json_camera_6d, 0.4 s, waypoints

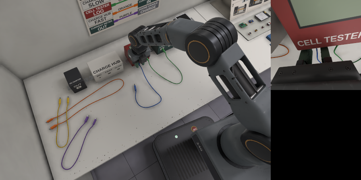R 18 -141 883, 1 43 90, 87 -44 20, 23. Base. Camera 793, -1 -43 -90
{"arm": {"position": [0.018, -0.141, 0.883], "rotation": [-0.486, -0.788, 0.379, 0.874, -0.443, 0.198], "gripper": 0.023}, "base": [0.000, 0.000, 0.000]}

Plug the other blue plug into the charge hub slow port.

{"arm": {"position": [0.012, -0.114, 0.824], "rotation": [-0.395, -0.829, 0.397, 0.918, -0.335, 0.213], "gripper": 0.017}, "base": [0.000, 0.000, 0.000]}
